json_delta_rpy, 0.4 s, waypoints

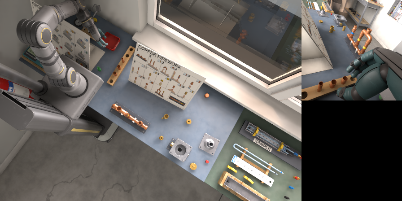R 355 -21 240, 26 -29 -92, -73 -68 1, 32, tips 13 17 105, 18 62 105, 3 62 106. Base. Camera 38 -504 1176, 17 9 -98, 53 -85 2

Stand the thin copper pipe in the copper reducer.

{"arm": {"position": {"x": 25.0, "y": -58.9, "z": -74.8}, "rotation": {"roll": -2.7, "pitch": -3.0, "yaw": -8.4}, "thumb": {"thumb_x": 0.2, "thumb_y": -0.3, "thumb_z": -0.7}, "index": {"index_x": 0.0, "index_y": 0.1, "index_z": 0.0}, "middle": {"middle_x": 0.0, "middle_y": -0.1, "middle_z": 0.0}}, "base": {"forward": 0.3, "left": 0.2, "turn_left": 0.0}}
